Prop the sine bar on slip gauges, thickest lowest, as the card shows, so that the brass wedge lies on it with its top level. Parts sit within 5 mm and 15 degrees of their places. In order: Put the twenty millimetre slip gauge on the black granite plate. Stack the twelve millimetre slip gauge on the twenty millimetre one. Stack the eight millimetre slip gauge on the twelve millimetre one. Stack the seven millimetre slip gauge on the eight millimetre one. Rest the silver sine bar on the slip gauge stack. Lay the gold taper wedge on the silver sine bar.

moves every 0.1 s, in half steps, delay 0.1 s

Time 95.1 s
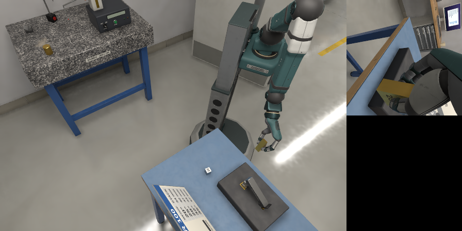C553 R606732381454585475547500412019t515529624i521562625m504563625e616600440

R495492485498516486500
R493488479495522480500
R491486475494526476500
R489484472493526475500
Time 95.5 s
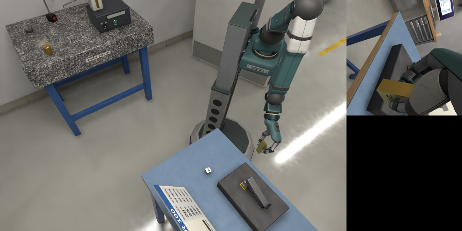C553 R605731377461590478534492406019t515529624i521562625m504563625e616600441

R489484472493526475500
R489482472493526475500
R488482473493526475500
R488480473493526475500
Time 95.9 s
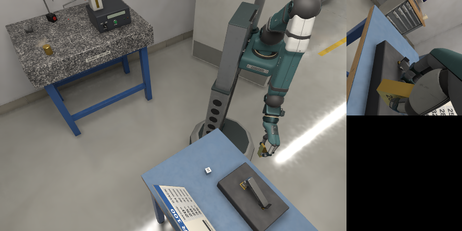C553 R603728371475595480513483402019t515529624i521562625m504563625e614600441

R488480473493526475500
R485478472492526473500
R485478472492526473500
R485480472490526474500
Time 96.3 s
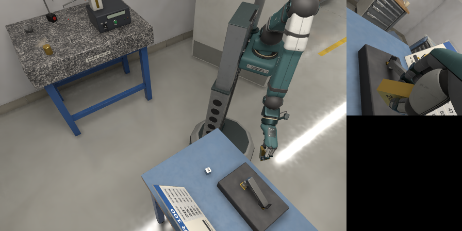C553 R601724364490597479489478403019t515529624i521562625m504563625e613600442

R484484474491526475500
R483486472491526475500
R483490472493526475500
R481494472493526475500
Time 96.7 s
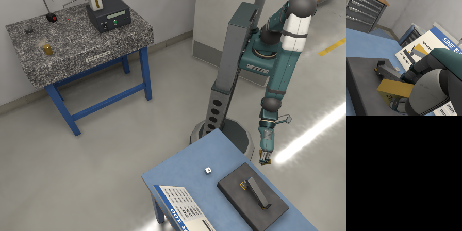C553 R598721358505596473466476409019t515529624i521562625m504563625e611600441

R481496472490526474500
R480498474490526474500
R480498474491524475500
R478500475491524475500
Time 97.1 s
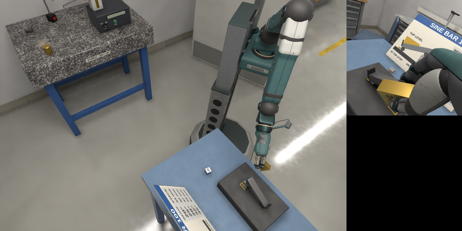C553 R594720351518592465445480419019t515529624i521562625m504563625e609603439

R477498473488526474500
R477498473488526474500
R476500476490524474500
R474500477490524474500
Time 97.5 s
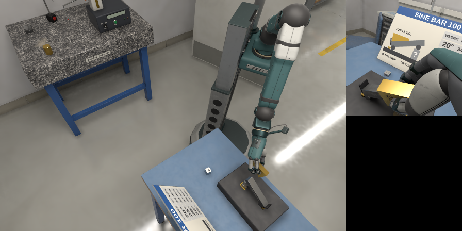C553 R590720345528584454428487432019t514529624i521562625m504563625e606607436

R472498477490524474500
R476498480489522476500
R480498485492518482500
R484498490494512487500
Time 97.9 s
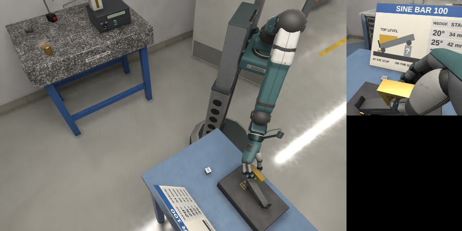C553 R585720339534574443416498446019t514529624i521562625m504563625e604610434

R489498494496508491500
hold
Rt503519494m500493497
R498498501500500500500
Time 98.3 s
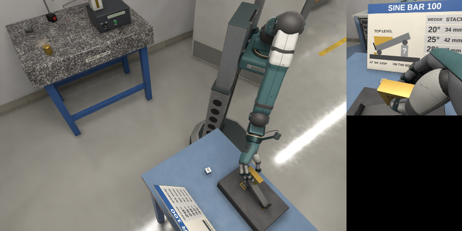C553 R584720338536571439413501451019t514529624i521562625m504564625e603612433

hold
R504502494
R513514476502498499500
R525526458503496497500
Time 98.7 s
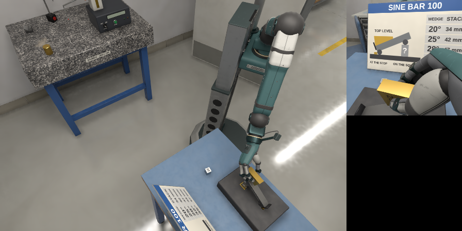C553 R584721337536571439413502450019t514529624i521562625m504564625e603612433

R533536448503494497500
R539540445501494497500
R537542450501494497500
R531538462501496497500
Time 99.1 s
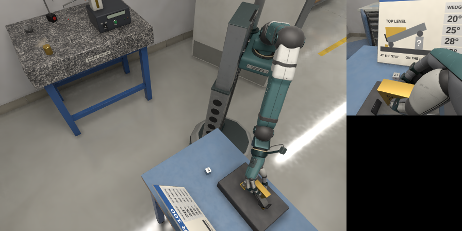C553 R592730325540571443416505447019t514529624i521562625m504564625e605622426

R519534478501498497500
R507528492
R502520499
R502512499
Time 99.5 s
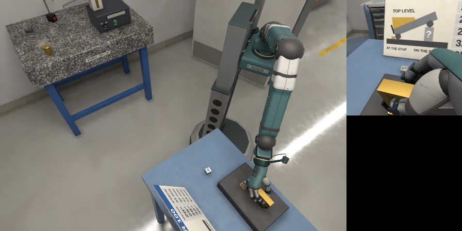C553 R595737321542571444416507445019t514529624i521562625m504564625e607630422

R503506501
hold
hold
R501502502t502511497i500492497m500496499
Rt500502500i500499500m500499500
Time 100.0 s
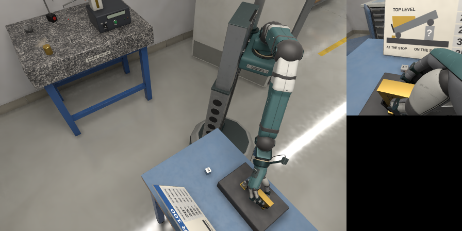C553 R595738321542571444417506445019t514529624i521562625m504564625e607632421

Rt500498500i500502500m500502500
Rt500496500i500504500m500504500
Rt500492500i500509500m500508500
Rt501485500i500518500m500516500
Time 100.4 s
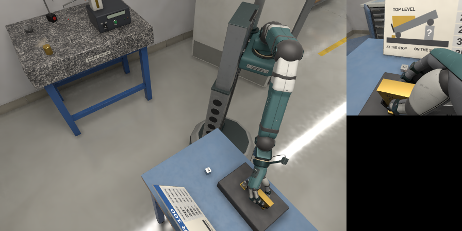C553 R595738321542571444417506445024t514527624i521565626m504566625e607632421

Rt501488500i500514500m500512500
Rt501493500i500507500
hold
hold
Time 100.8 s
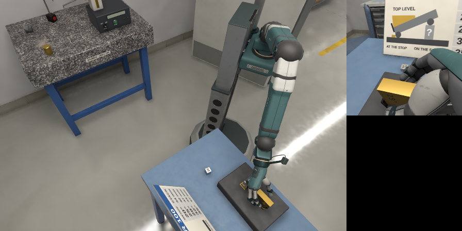C553 R595738321542571444417507445052t515514624i521581626m504580625e607632421

R497492503
R492472512
R484452523500502500500
R473436538500506500500
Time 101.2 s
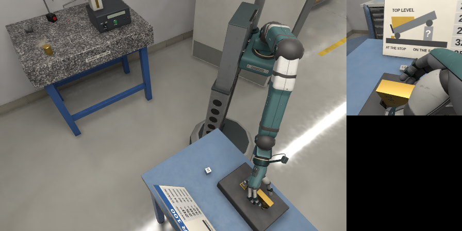C553 R594736322542571444416506446052t515513624i521580626m504581625e607629422

R468430552500508500500
R465430560500508500500
R467436563502508499500
R473444561502508499500
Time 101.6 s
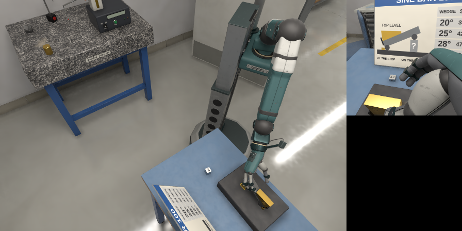C553 R588722332539571441414506450052t515513624i521580626m504581625e605615431

R480456553
R487470539501504502500
R493482523
R498492510
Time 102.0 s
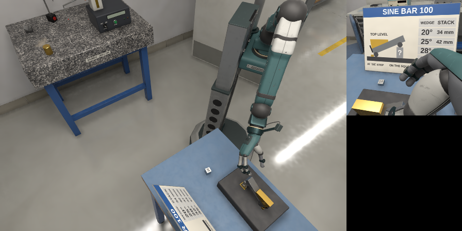C553 R583712344536571440411506454052t515513624i521580626m504581625e604604440

R499498503
hold
hold
hold
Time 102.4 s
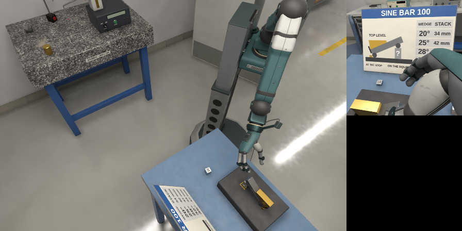C553 R582711345536571440411506454052t515513624i521580626m504581625e604602441

hold
hold
hold
hold
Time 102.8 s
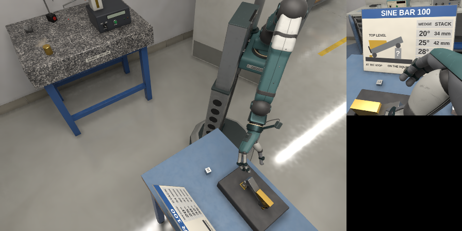C553 R582711345536571440411506454052t515513624i521580626m504581625e604602441

hold
hold
hold
hold
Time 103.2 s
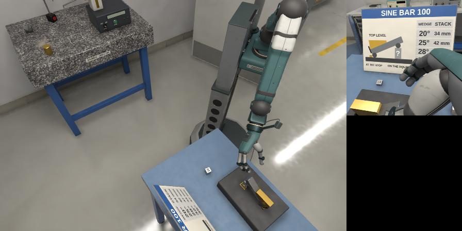C553 R582711345536571440411506454052t515513624i521580626m504581625e604602441

done
